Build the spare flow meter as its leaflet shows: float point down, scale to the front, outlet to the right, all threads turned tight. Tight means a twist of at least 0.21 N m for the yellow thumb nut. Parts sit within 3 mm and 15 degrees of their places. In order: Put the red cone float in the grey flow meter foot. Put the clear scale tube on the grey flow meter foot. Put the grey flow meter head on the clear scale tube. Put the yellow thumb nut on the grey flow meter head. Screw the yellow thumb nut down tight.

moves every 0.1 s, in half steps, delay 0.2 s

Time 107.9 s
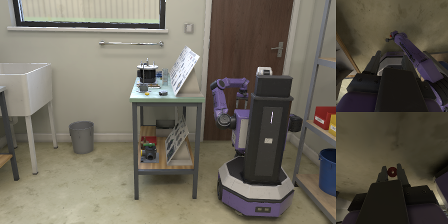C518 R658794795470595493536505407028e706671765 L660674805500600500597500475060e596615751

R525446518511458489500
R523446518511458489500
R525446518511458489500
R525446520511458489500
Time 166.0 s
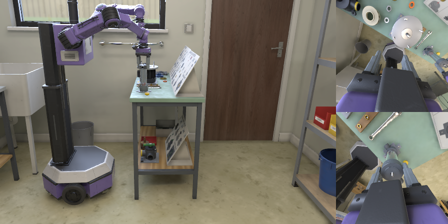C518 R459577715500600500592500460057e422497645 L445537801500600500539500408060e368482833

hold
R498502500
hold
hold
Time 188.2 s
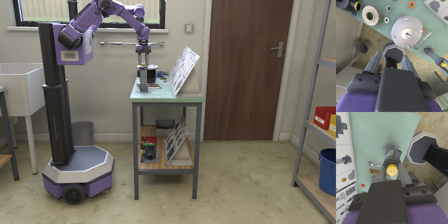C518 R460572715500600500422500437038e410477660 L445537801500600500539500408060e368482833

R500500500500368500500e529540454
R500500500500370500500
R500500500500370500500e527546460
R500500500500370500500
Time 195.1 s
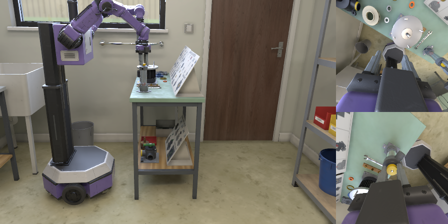C518 R460572715500600501415500447028e409476662 L445537801500600500539500408060e368482833

R502498500498624500500
R500498500498588500500
hold
hold
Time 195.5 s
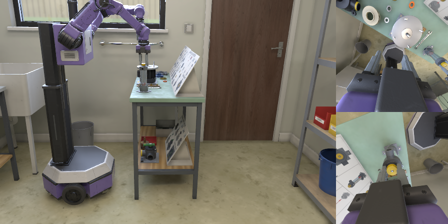C518 R460572715500600500402500521028e404473670 L445537801500600500539500408060e368482833

hold
hold
R500498500500500500510
hold
hold
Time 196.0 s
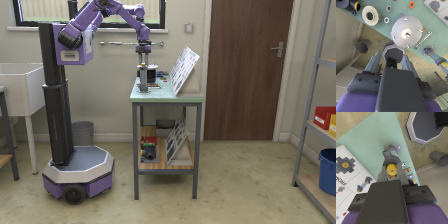C518 R460572715500600500403500523028e403473671 L445537801500600500539500408060e368482833

hold
R500500498498476500500
R500500498498434500500e518508471
R500500500500394500500
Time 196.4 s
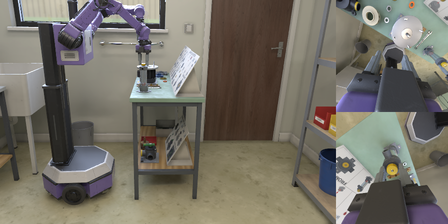C518 R460572715500600500402500521038e403473671 L445537801500600500539500408060e368482833

R500500500500374500500
R500502498500368500500e534526444
R500500498500368500500
R500500500500368500500
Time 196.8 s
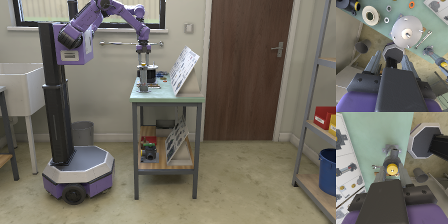C518 R460572715500600500416500445038e408475663 L445537801500600500539500408060e368482833

R500500500500370500500e532536452
R500500500500370500500
R500500500500370500500
R500500500500368500500e527544460
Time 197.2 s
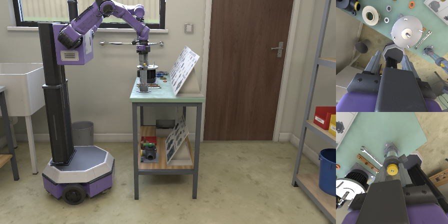C518 R460572715500600500481500402038e414481654 L445537801500600500539500408060e368482833

R498500500500368500500
R500500500500368500500e527548464
R500500500500370500500
R500500500498370500500e522546474
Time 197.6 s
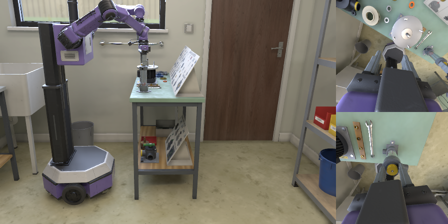C518 R460571715500600500557500418038e418489647 L445537801500600500539500408060e368482833

R500502500498370500500
R500500500498368500500e518548477
R500500500500368500500
R498500500500368500500e516548479
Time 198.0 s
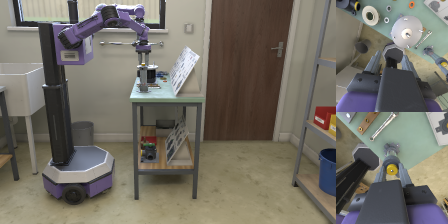C518 R460572715500600500596500474038e422497643 L445537801500600500539500408060e368482833

R498502500500368500500
R500502500500368500500e513548487
R500500500500370500500
R500500500500370500500e511546491
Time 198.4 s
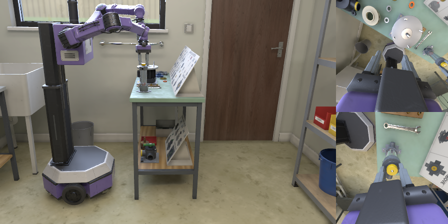C518 R460572715500600500586500551038e424505640 L445537801500600500539500408060e368482833

R500498500500370500500
R500500500500368500500e509546493
R500500500500368500500
R500502500500368500500e506546496
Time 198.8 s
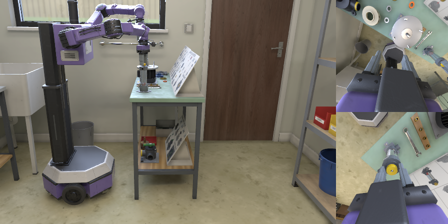C518 R460571715500600500524500597038e426512638 L445537801500600500539500408060e368482833

R500500500500368500500
R500500500500368500500e504548496
R500500500500368500500
R500500500500370500500
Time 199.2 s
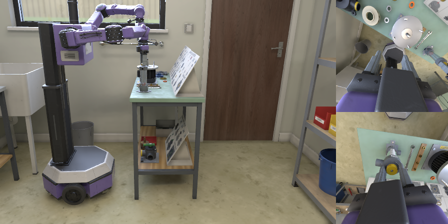C518 R460571715500600500447500585038e427520638 L445537801500600500539500408060e368482833

R498502500500370500500e504542502
R500500500500368500500
R500500500500368500500e500550504
R500498500500390500500
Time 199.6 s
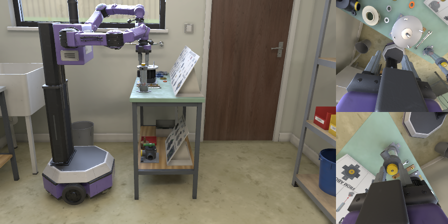C518 R460572715500600500402500521038e427527638 L445537801500600500539500408060e368482833

R498502500500432500500
hold
R500500500500494500500
hold
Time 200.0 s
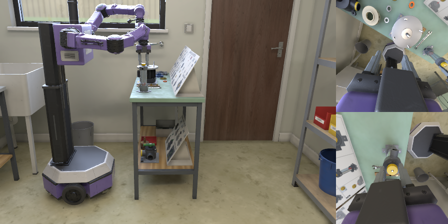C518 R460572715500600500404500471038e427532639 L445537801500600500539500408060e368482833

R500498500500500500462
R500500500
hold
hold
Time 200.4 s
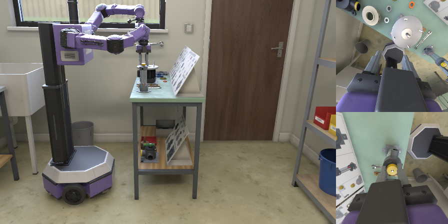C518 R460572715500600500404500471028e428532639 L445537801500600500539500408060e368482833

R500500500500508500500
R500500500500546500500
R500500500500592500500e500474496
R500500500500624500500
R500500500500636500500
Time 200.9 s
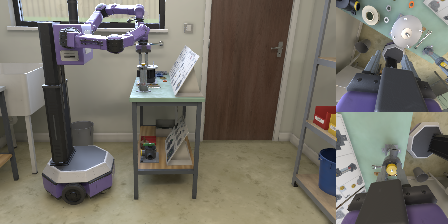C518 R460572715500600500401500485028e428530639 L445537801500600500539500408060e368482833

R500500500500636500500e498456496
R500500500500638500500
R500500500500636500500e496460498
R500500500500638500500
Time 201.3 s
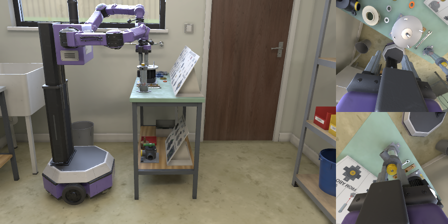C518 R460572715500600500421500561028e427522638 L445537801500600500539500408060e368482833

R500500500500638500500e494458500
R500500500500638500500
R500500500500636500500e494458506
R500500500500636500500
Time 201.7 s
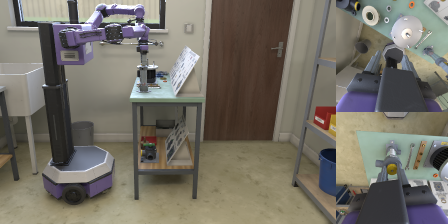C518 R460572715500600500502500600028e426514638 L445537801500600500539500408060e368482833

R500500502500638500500e491458509
R500500502500638500500
R500500502500638500500e489458511
R500500502500636500500
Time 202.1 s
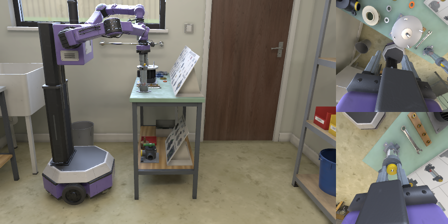C518 R460572715500600500568500573028e425506639 L445537801500600500539500408060e368482833

R500500502500636500500e487456515
R500500502500638500500
R500500502500638500500e484456521
R500500502500638500500
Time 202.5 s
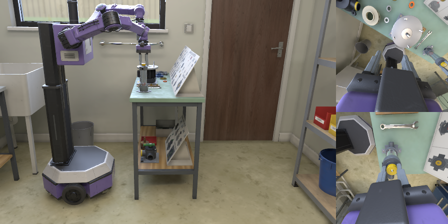C518 R460572715500600500600500499028e422498642 L445537801500600500539500408060e368482833

R500500502500636500500e482456525
R502500502500636500500
R502498502500638500500e478456530
R502498502500638500500
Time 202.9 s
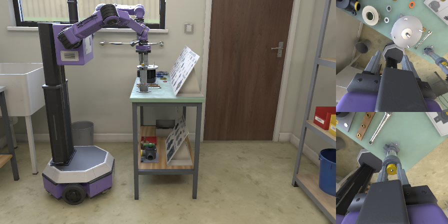C518 R460572715500600500558500419028e419490647 L445537801500600500539500408060e368482833

R502498502500638500500
R502498500500636500500e471458542
R502498500500638500500
R502498500500634498500e471464544
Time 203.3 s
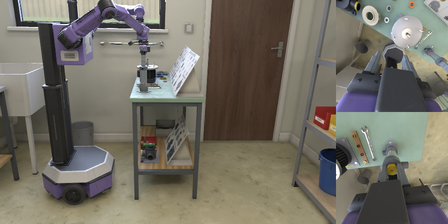C518 R460572715500600500479500402028e414482654 L445537801500600500539500408060e368482833

R502498500500620498500
R502498500500604498500
R502498500500592500500e477480536
R502498500500584500500
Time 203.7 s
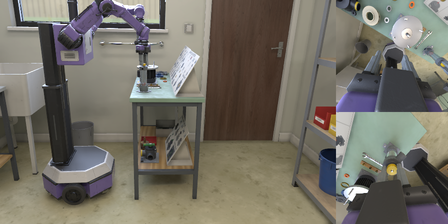C518 R460572715500600500423500436028e410477661 L445537801500600500539500408060e368482833

R500498500500560500500
hold
hold
hold
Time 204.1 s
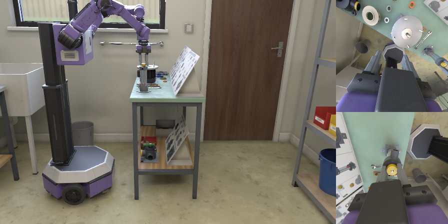C518 R460572715500600500403500476029e407474665 L445537801500600500539500408060e368482833

R500498500500502500516
hold
hold
R500500500
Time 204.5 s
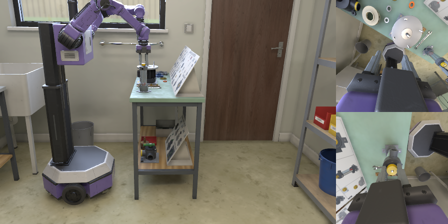C518 R460572715500600500403500477045e407474665 L445537801500600500539500408060e368482833

R500494500500500500525
R500458500
R500414500e475476482
R500380500e466468477
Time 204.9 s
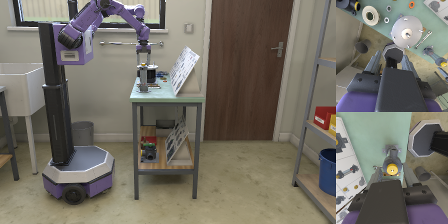C518 R460571715500600500403500478070e406474665 L445537801500600500539500408060e368482833

R498378500e467472480
R498414500e477480490
Re490492497
R500492500
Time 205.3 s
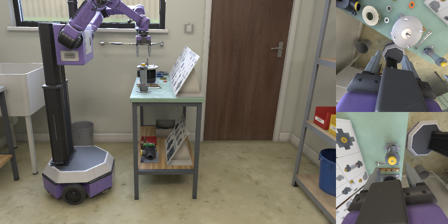C518 R460552715501600501402501478070e400468662 L445537801500600500539500408060e368482833

hold
hold
hold
hold
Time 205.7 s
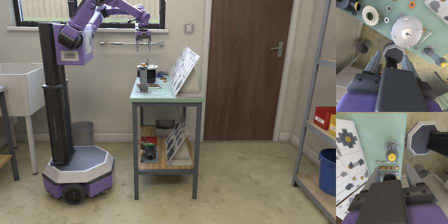C518 R460549715500600500403500478070e400468662 L445537801500600500539500408060e368482833

hold
hold
hold
hold
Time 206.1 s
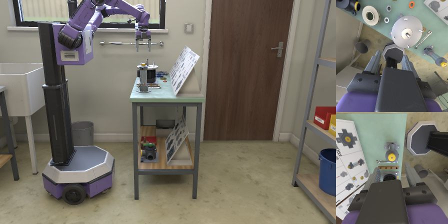C518 R460549715500600500403500478070e400468662 L445537801500600500539500408060e368482833

hold
hold
hold
hold
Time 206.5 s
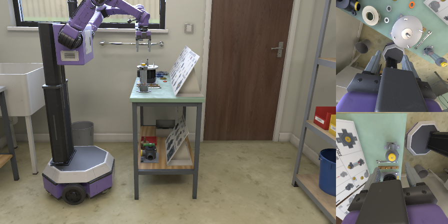C518 R460549715500600500403500478070e400468662 L445537801500600500539500408060e368482833

hold
hold
hold
hold
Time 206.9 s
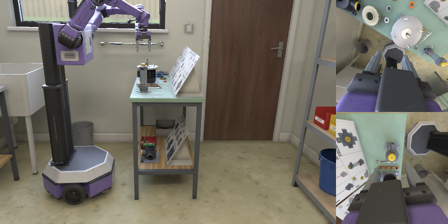C518 R460549715500600500403500478070e400468662 L445537801500600500539500408060e368482833

done
